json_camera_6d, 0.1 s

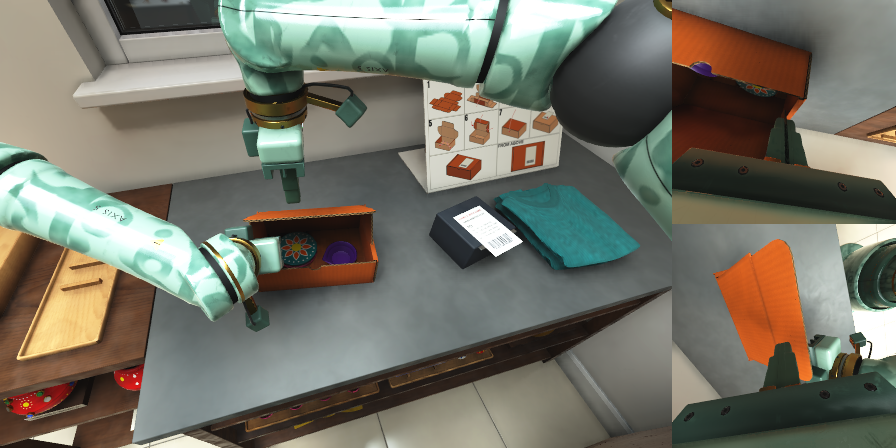R -63 -45 431, 1 67 74, 10 74 -67, 0. L -143 42 525, -7 -7 100, -99 11 -6, 2. Base. Head 2 48. Camera 1290, 0 -67 -74
{"right": {"position": [-0.063, -0.045, 0.431], "rotation": [0.995, -0.080, 0.057, 0.097, 0.740, -0.665], "gripper": 0.000}, "left": {"position": [-0.143, 0.042, 0.525], "rotation": [0.105, 0.991, 0.078, -0.992, 0.110, -0.059], "gripper": 0.002}, "base": [0.000, 0.000, 0.000], "head": [0.035, 0.839]}

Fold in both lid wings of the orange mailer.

{"right": {"position": [-0.063, -0.022, 0.430], "rotation": [0.995, -0.079, 0.056, 0.096, 0.740, -0.666], "gripper": 0.000}, "left": {"position": [-0.143, 0.042, 0.525], "rotation": [0.110, 0.990, 0.085, -0.992, 0.115, -0.053], "gripper": 0.000}, "base": [0.000, 0.000, 0.000], "head": [0.034, 0.839]}
